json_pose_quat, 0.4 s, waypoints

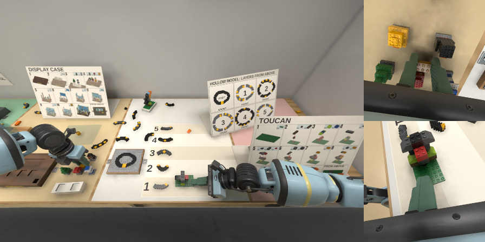R 317 -54 18, 10 80 -60, 99 -13 -1, 0. L 398 453 25, 0 0 -100, -4 -100 0, 23. Base. Head 0 48. Camera 148 0 590, 67 0 -74, 0 -100 0
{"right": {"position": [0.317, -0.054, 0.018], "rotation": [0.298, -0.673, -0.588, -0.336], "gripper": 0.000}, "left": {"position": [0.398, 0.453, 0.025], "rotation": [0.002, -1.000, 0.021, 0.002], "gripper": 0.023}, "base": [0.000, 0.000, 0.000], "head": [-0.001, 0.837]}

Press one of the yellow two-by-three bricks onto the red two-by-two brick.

{"right": {"position": [0.317, -0.055, 0.013], "rotation": [0.294, -0.676, -0.589, -0.331]}, "left": {"position": [0.398, 0.451, 0.068], "rotation": [0.003, -1.000, 0.021, 0.002], "gripper": 0.001}}
